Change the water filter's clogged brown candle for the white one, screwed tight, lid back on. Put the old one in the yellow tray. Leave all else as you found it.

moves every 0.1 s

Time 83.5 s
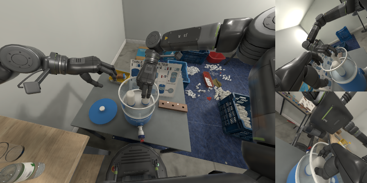C554 R512592313494598481470480407034t516520624i524569625m505570625r490543556l478542551e577524304 L468572313540591513414542472053t515487625i524420625m506419626r490460566l479461559e368547252 E496546

hold
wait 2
Rt499530491 L501500499e501497501
R501499499e498500501 Le501494500
Re497498500 Le501490498
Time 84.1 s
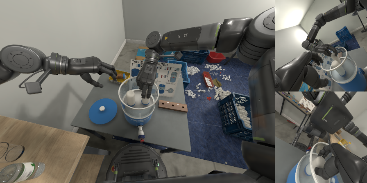C554 R512592313494598481470480407034t516520624i524569625m505570625r490543556l478542551e576524304 L468572313540591513414542472053t515487625i524420625m506419626r490460566l479461559e368546252 E496546

Re495495500 L501499499e502489498
Re493493499 Le502487498
Re492493499 Le502487498
Re492492499 Le503485498
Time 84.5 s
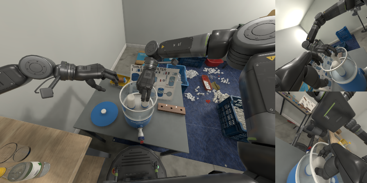C553 R512599317494598481470480407034t515520624i524569625m505570625r490543556l478542551e574528307 L468579317540591513414543472053t515487625i524420625m506419626r490460566l479461559e369548255 E496546

Re492492499 Le503484498
Re492492499 Le503485498
Re492493499 Le503486499
R500498499e493493499 L501499499e502487499
